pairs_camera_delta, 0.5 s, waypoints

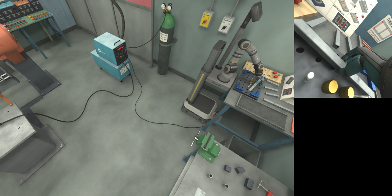R 1273 -175 1416, 6 54 84, 62 64 -45, 19, tips 12 24 104, 17 56 105, 3 56 105. Base. Camera 1325, -2 -56 -83

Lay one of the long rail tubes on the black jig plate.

position x=+7 y=+0 z=-15 rotation rx=+1.7 ry=-6.0 rz=-11.7 grip=-15 thumb thumb_x=+4 thumb_y=+31 thumb_z=-14 index index_x=+0 index_y=-20 index_z=-8 middle middle_x=+1 middle_y=-11 middle_z=-4 | base forward=+0 left=+0 turn_left=+0.0
